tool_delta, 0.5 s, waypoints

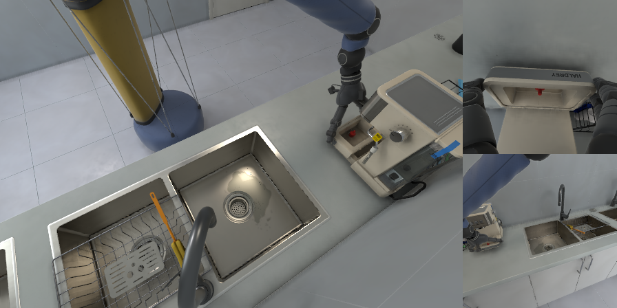R 469 643 478, 30 84 -46, 85 -1 53, 152, tips 0 -105 168, 15 101 171, -15 104 169. Camera 1485, 2 87 49, 100 -2 0

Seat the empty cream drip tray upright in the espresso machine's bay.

R496500502500500500500t500506503i500497502m500493504
